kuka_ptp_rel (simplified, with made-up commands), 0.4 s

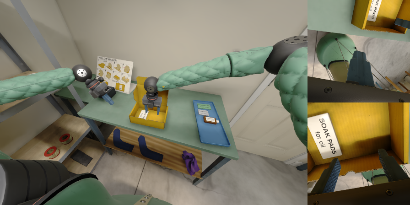R joints 103 9 -111 110 -85 68 -86, 586 178 948, 1 0 -100, 6 -100 0, 68. L joints 109 94 -110 131 114 -70 35, 507 412 1035, 4 -54 -84, 5 -84 54, 0. Torso joints 683. Base. Head 17 41. Camera 140 33 1450, 71 22 -67, 29 -96 0

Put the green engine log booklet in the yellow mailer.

R: PTP_REL {A1 2.06, A2 12.29, A3 -2.85, A4 8.27, A5 -1.67, A6 -0.72, A7 -3.07}
L: PTP_REL {A1 -0.03, A2 0.14, A3 -0.05, A4 -0.12, A5 0.08, A6 -0.01, A7 -0.29}
L: GRIP(0.3)
